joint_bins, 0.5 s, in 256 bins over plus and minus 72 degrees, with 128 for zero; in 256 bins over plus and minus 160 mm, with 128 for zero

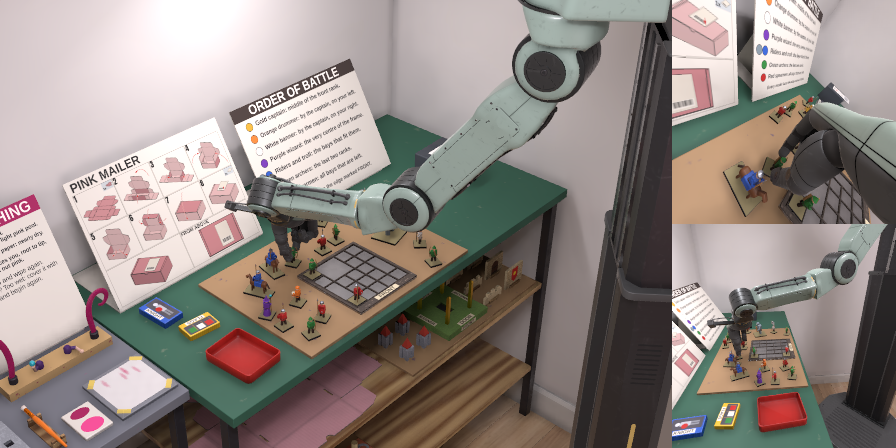R joints 23 30 52 -41 -82 93, 571 -356 52, -2 -5 -100, -35 -94 6, 9, tips 19 36 149, 21 76 150, 8 53 90, -13 49 80. Torso joints 782. Base. Camera 287 1518 1370, 8 -83 -55, -100 -9 -1

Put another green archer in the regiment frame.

128 128 128 128 128 128 0 128 134 128 128 124 128 128 128 128 128 128 128 128 128 128 128
